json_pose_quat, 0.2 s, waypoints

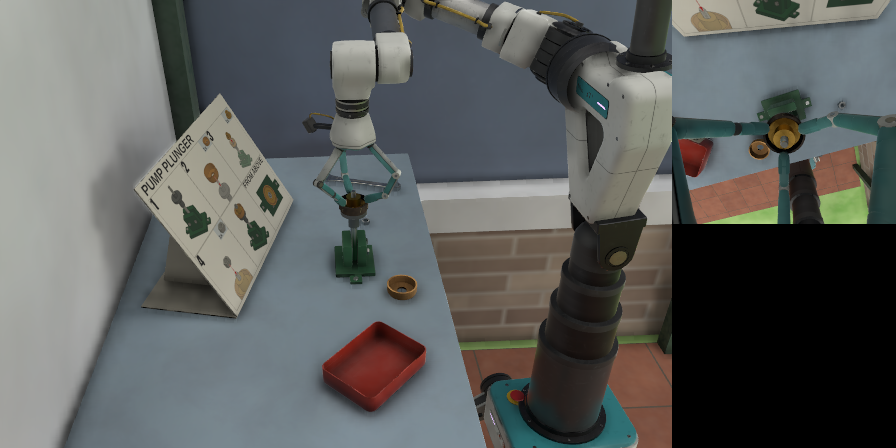R 476 -93 951, 0 0 -100, -79 -61 0, 42, tips 0 -28 167, 24 14 168, -24 14 168. Camera 613 975 1625, -8 -83 -55, -99 11 -3
{"arm": {"position": [0.476, -0.093, 0.951], "rotation": [0.001, 0.898, -0.440, 0.003], "gripper": 0.042, "thumb": [0.000, -0.028, 0.167], "index": [0.024, 0.014, 0.168], "middle": [-0.024, 0.014, 0.168]}}

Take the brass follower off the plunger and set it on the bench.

{"arm": {"rotation": [0.000, 0.898, -0.440, 0.003], "gripper": 0.032, "thumb": [0.000, -0.023, 0.167], "index": [0.019, 0.011, 0.168], "middle": [-0.020, 0.011, 0.168]}}
